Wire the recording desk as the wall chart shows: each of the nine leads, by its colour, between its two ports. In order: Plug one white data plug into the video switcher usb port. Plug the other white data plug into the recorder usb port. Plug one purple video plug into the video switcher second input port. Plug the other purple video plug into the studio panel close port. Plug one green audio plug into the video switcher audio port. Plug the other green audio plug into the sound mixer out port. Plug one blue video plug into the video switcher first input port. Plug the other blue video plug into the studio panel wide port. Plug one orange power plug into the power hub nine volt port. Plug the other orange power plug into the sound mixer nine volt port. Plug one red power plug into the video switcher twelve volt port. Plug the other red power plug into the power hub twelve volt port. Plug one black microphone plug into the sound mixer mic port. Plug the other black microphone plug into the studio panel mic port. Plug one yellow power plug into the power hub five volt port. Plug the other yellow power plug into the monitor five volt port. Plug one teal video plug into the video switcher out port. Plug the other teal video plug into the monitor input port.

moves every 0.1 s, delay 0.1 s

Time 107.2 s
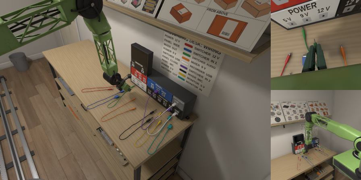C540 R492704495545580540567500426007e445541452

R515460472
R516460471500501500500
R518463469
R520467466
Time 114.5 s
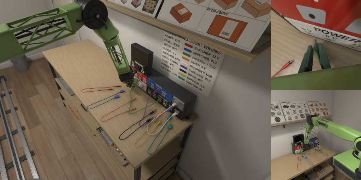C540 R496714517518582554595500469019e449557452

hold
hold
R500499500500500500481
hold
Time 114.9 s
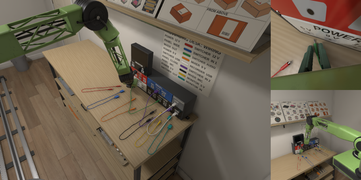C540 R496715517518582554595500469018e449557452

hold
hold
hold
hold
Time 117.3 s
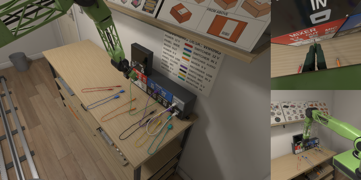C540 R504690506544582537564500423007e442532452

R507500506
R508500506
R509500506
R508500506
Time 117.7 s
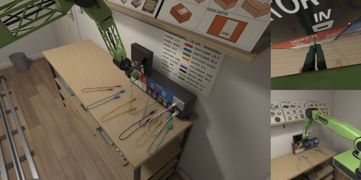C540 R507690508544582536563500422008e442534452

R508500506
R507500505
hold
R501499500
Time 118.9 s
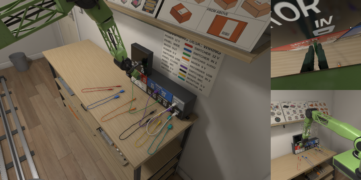C540 R508690509545581537563500422018e443534452

R496495497
R489485491
R478482484
R468489478500501500500
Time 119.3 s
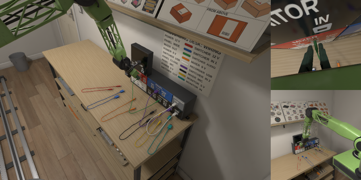C540 R504686506545581537563500422018e441527451

R463501476499502500512
R460512475499503501500
R460520476
R461524478500502500500
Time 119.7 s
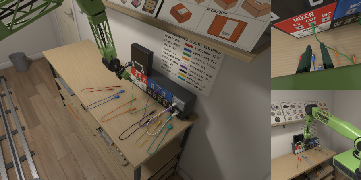C540 R490686496546582535561500421030e438524452

R461527478500503500500
R462527478
R469526482500502500500
R480525489
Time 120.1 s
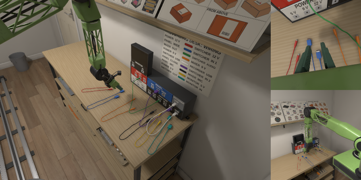C540 R471699485547582534558500419030e436533459

R489519495
hold
hold
hold
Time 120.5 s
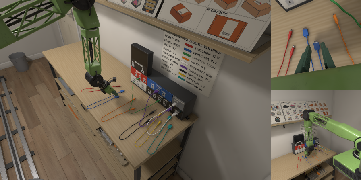C540 R467705483547581533557500418030e436538460

hold
R501506501499500500500
R502512502499499501500
R502515503499498501500
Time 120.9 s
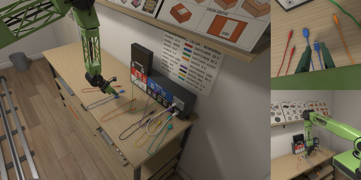C540 R467706483547582533557500418030e436539461

R502513501
R501512501
R501511501
R500507500
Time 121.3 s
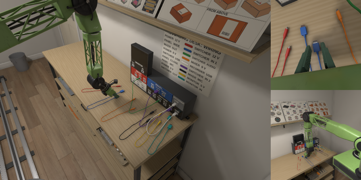C540 R468713484546582533559500419030e437546461

R500503499
hold
R500501500500500501470
hold
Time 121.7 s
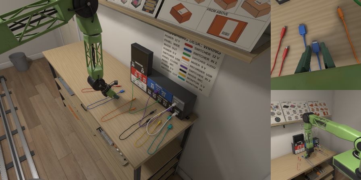C540 R468714484546583533559500419030e438546461

hold
hold
hold
hold
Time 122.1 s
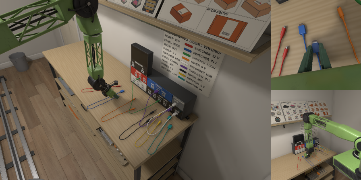C540 R468714484545583533559500419020e438546461

R500498499
R503487495
R508476490
R517472480500499500500
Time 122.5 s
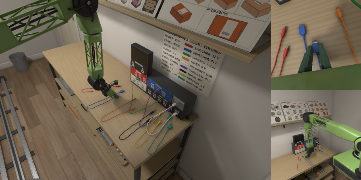C540 R469712483546583533559500419020e438544460

R525474471
R530476466500499500500
R532477466
R536480468500499500500
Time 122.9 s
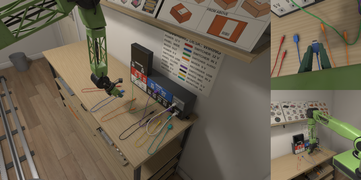C540 R479700471545583534560500420020e446532447

R540484470500499500500
R544487473
R546490477500499499500
R547494481
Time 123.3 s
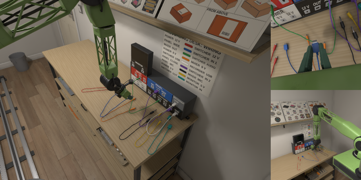C540 R499692457545583534561500421020e459525425

R549498484500499500500
R550501486
R550503487501499500500
R550508490501499499500
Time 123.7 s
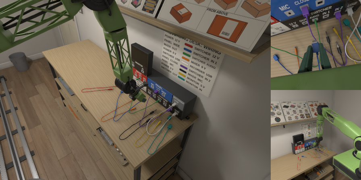C540 R521692450544583535562500422020e467529413

R548515495
R539527504500499499500
R529534511
R523529514
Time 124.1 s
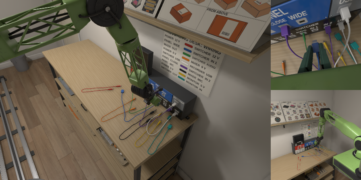C540 R540701450544582536564500423020e473544410

R518519514
R509509509
hold
hold
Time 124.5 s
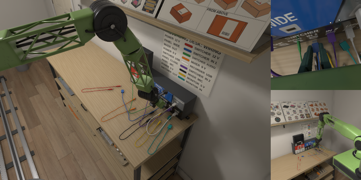C540 R547708455545582536563500423020e474551411

hold
R502501503
R504502505500499500500
R505502506
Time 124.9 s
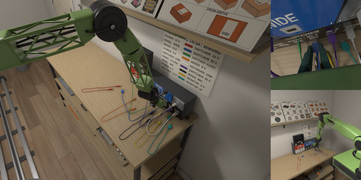C540 R547708455545582536563500423020e474552411

R505500505
R505499505
R507500506
R507500506
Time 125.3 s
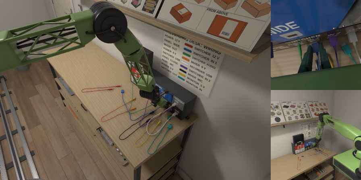C540 R549708457544582536564500423020e474553412

R507500507
R506500506
R504500504
R502500502
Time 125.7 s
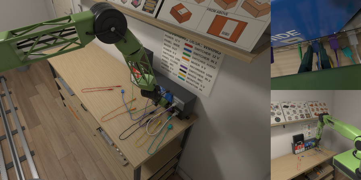C540 R550708458544583536564499423020e474554412

R499500500
R498500500
hold
hold
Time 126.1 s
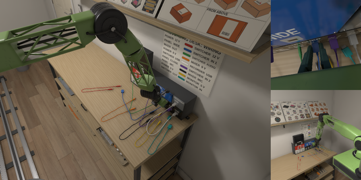C540 R550708458545582536564499423020e474554412

R498500500500500501511
hold
hold
hold
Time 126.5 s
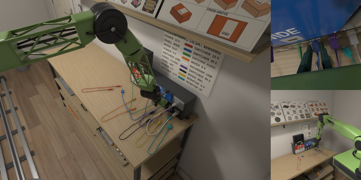C540 R550708458544582536564500423031e474553412

R497493498
R492481494
R487468491500497500500
R483460490500493500500
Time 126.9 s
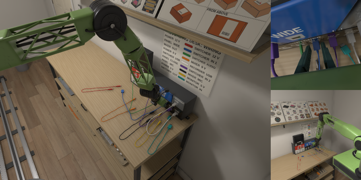C540 R547703456544582537564500424031e473544411

R476461495500489500500
R465466506500487500500
R458476517500486501500
R454486526500486501500
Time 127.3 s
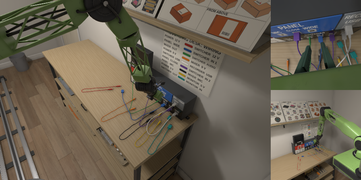C540 R535686456538582544576499435031e468527410

R452494530500485501500
R452499532500484500500
R453501532500484500500
R453501532500484501500
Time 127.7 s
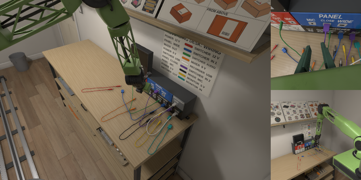C540 R514684469527582551589499454031e462523419

R453502533501484501500
R454504532501485500500
R455510533500485501500
R458517533500485501500
